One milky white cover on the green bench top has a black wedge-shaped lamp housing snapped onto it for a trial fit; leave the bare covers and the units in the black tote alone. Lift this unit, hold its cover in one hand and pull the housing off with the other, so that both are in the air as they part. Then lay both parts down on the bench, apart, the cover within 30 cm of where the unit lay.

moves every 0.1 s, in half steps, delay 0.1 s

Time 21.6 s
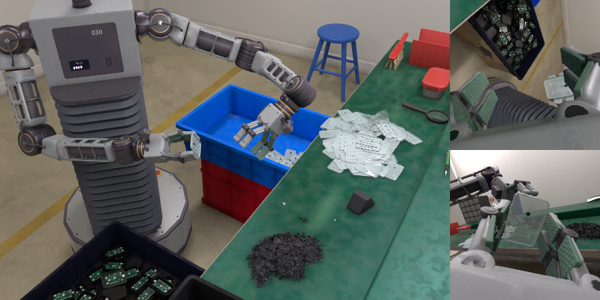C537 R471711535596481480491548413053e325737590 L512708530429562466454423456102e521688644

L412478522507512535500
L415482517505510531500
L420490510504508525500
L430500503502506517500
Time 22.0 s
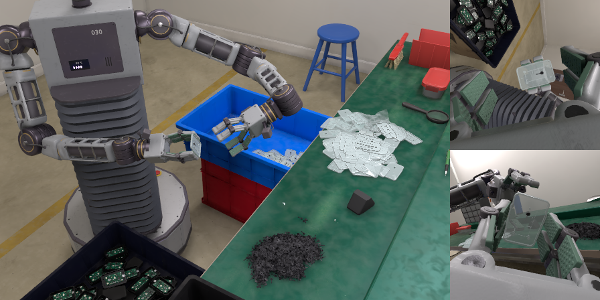C537 R471711535596481480491549413053e325737590 L493705534414545474470416455102e519693645

L442508497501504508500
L461508496
L477504498
L488500499
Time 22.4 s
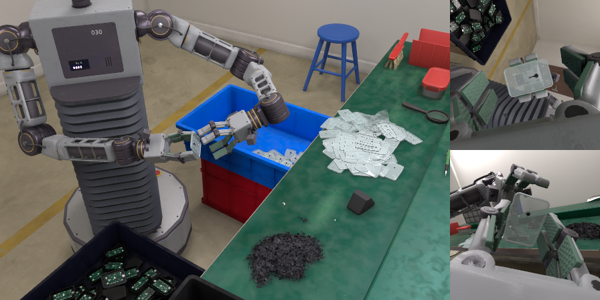C537 R471711535596481480491549413053e325737590 L483707533411540477474415455102e517697645

hold
hold
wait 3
L502498501
L502500501
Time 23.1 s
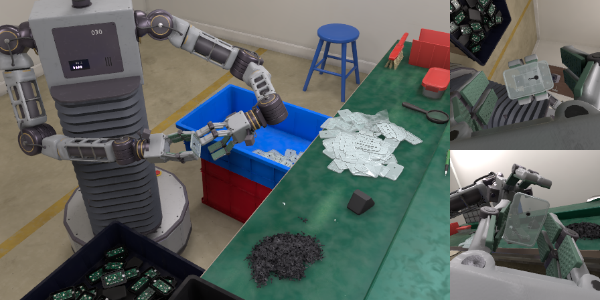C537 R471711535596481480491549413053e325737590 L482707533411540477474415455102e517698645

hold
hold
hold
L493498502
L487500500
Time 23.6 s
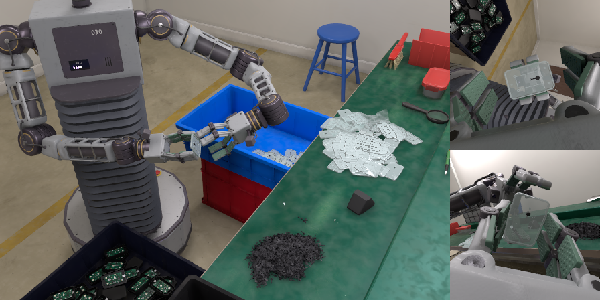C537 R471711535596481480491549413053e325737590 L483708532411540477474415455102e517698645

L481502498502500501500
L478504496
L480504497
L486502499
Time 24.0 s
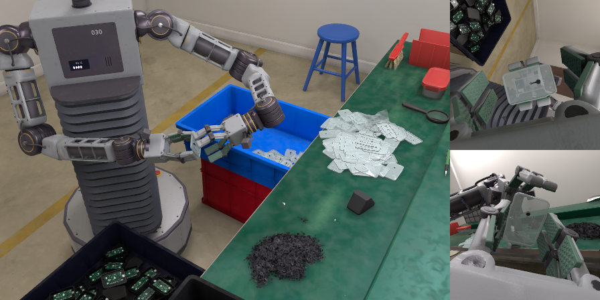C537 R471711535596481480491549413053e325737590 L479709532411539477474415454102e516699644

hold
hold
L497496500500500500460
L497496500500500500460
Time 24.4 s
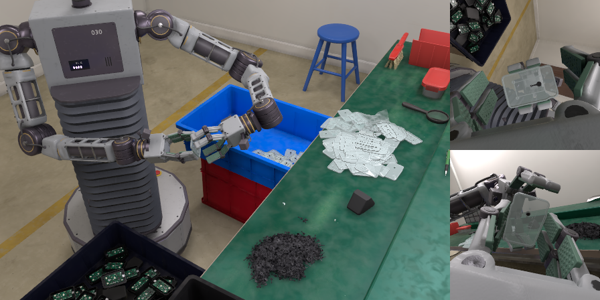C537 R471711535596481480491549413053e325737590 L478710531411539477474415454102e516699644

L498496503500500500460
L498496503500500500460
L498496503500500500490
L497496500500500500490
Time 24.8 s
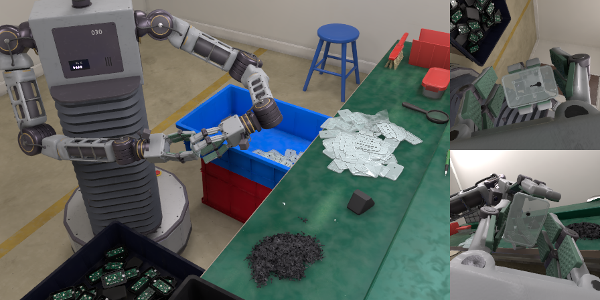C537 R471711535596481480491548413053e325737590 L478710531411539477474415454079e516699644

L497496500500500500490
hold
L498496503
hold
hold
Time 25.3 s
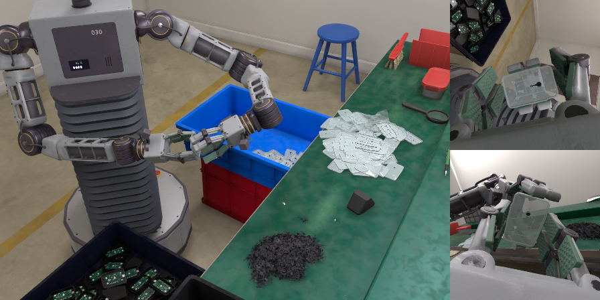C537 R471711535596481480491549413053e325737590 L478710531411539477474415454079e516699644

hold
hold
R499496502500500500527
hold
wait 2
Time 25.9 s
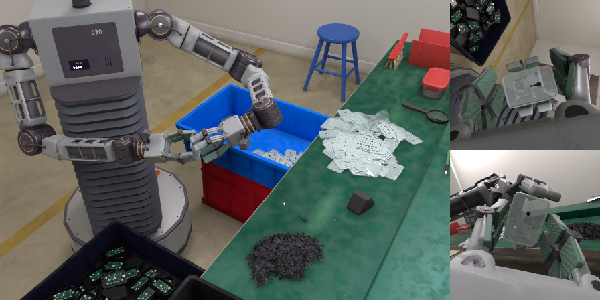C537 R471711535596481480491549413067e325737590 L478710531411539477474415454079e516699644

hold
hold
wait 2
R489498504500500500533 L506496502
R478500506 L518494503500500497500
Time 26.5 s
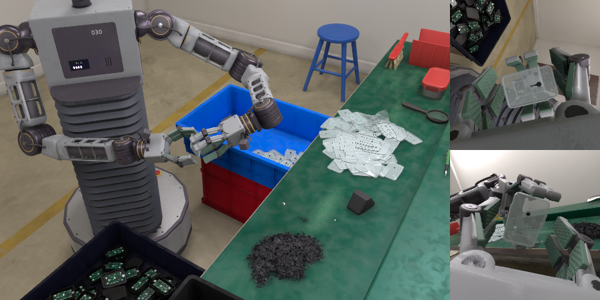C537 R471711535596481480491549413080e325737590 L478710531411539477474415454079e516699644

R464504508 L536496502498500489500
R454504511 L553502499497500480500
R454504511 L568510496493500472500
R463502510 L579516491492500467500
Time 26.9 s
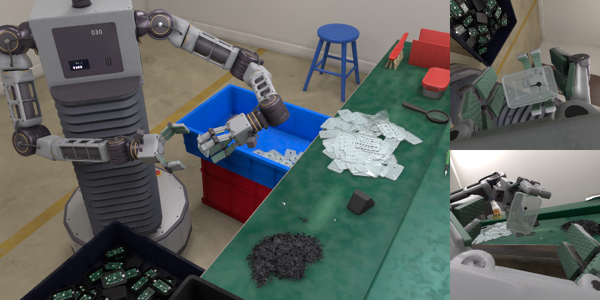C537 R464712537596481479491549413112e318739591 L486710531414545477468417455079e517697643

R476500505 L583518489493500462500
R488498503 L583520489491500461500
L583518489491500461500
L583518489491500461500
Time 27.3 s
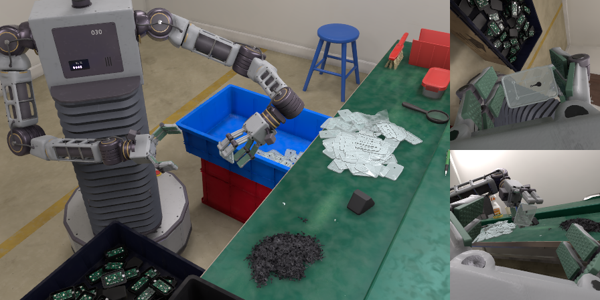C537 R459713538596481479491549413112e314740593 L504715529428565474447425460079e519691641

L584520488491498461500
L584520488491498461500
L584520488491500461500
L584518488493500460500
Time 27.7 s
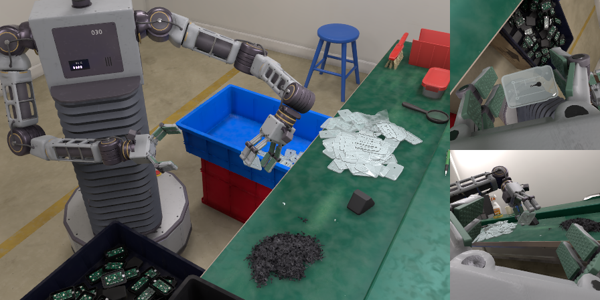C537 R459713538596481480491549413112e314740593 L523720526449580469428440464079e520687638

L584518488493498460500e498498489
L583518489491500461500
L581524488491500461500
L580530490490500460500
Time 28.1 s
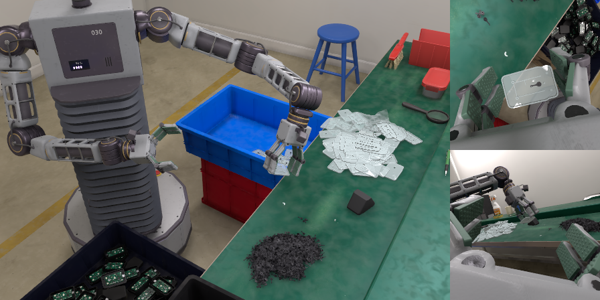C537 R459713538596481480491549413112e313740593 L542725523473589465414461467079e521686637

L576536489490498460500
L572544491491498461500
L562548491492500464500
L552550494493500470500
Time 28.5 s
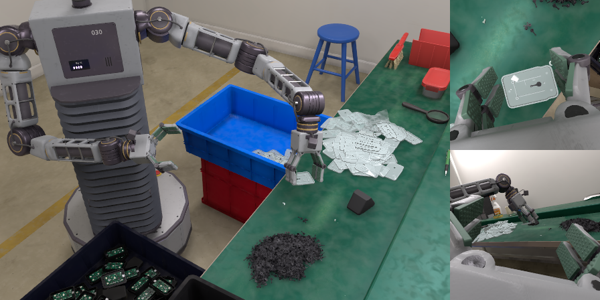C537 R459713538596481480491549413112e313740593 L559733520499591459406485469079e521686637

L535546496494500478500
L520540497497500488500
L506532499
L497522500
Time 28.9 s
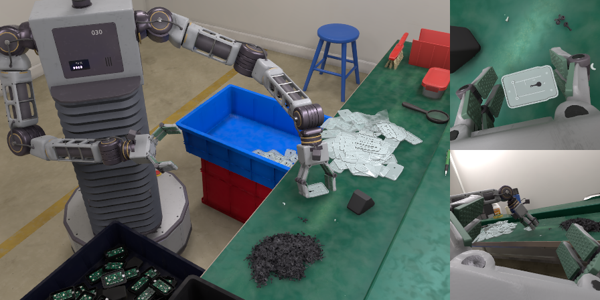C537 R459713538596481480491549413112e313740593 L568744519513589456405499469079e520689637

L496512502498500499500
L496504502
hold
hold
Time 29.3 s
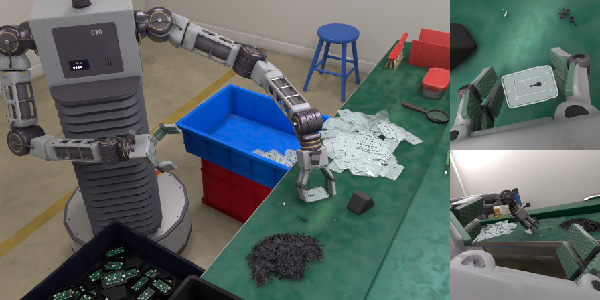C537 R459713538596481480491549413112e313740593 L568747519515588455405500470079e519690637

hold
hold
L496504502499500502523
hold
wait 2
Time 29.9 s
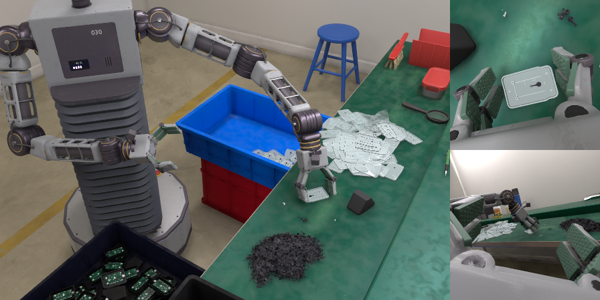C537 R459713538596481480491549413112e314740593 L568747519514588455405500470090e519690637

hold
hold
L498490503
L497486508
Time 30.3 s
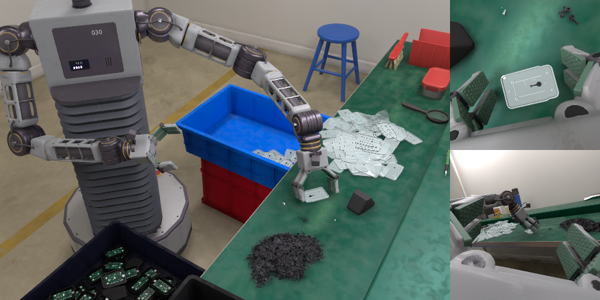C537 R459713538596481480491549413112e313740593 L568748519514588455405500470102e519690637

L492472514
L488456523
L482440534
L474428545
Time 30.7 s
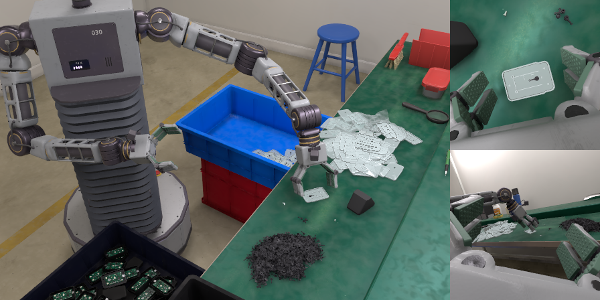C537 R459713538596481480491549413112e313740593 L567743522514588455405500469102e521687641

L469424549502500501510
L469426549
L472440541
L480458527500500500500
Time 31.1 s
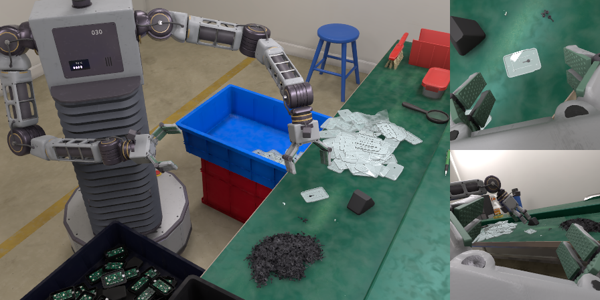C537 R459713538596481480491549413112e313740594 L561728531514588455405500469112e525674654

L488476516
hold
hold
hold
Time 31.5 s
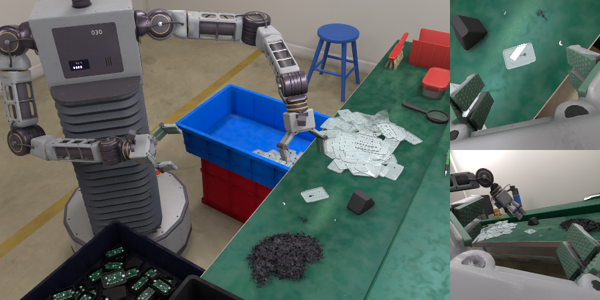C537 R459713538596481480491549413112e314740593 L558723535515588455405500469112e526667659

hold
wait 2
L498494503
hold
hold
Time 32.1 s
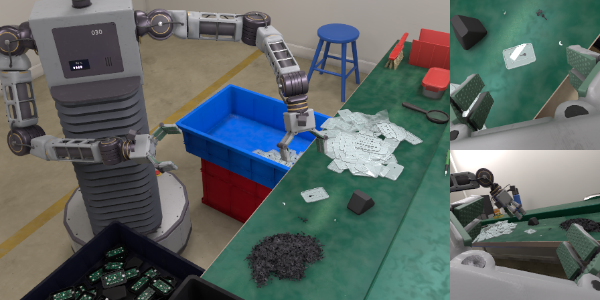C537 R459713538596481480491549413112e313740593 L558723535514588455405500469112e526667659

hold
hold
hold
hold
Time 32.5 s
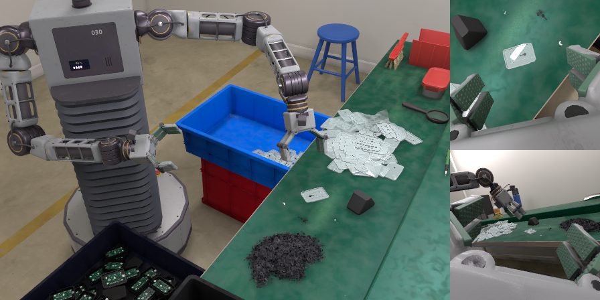C537 R459713538596481480491549413112e314740593 L558722535514588455405500469112e526667659

hold
hold
hold
hold
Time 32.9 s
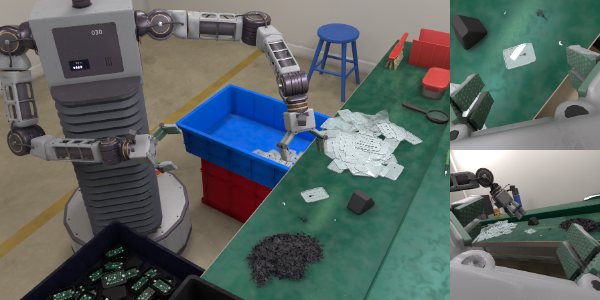C537 R459713538596481480491549413112e314740593 L558723535514588455405500469112e526667659

done
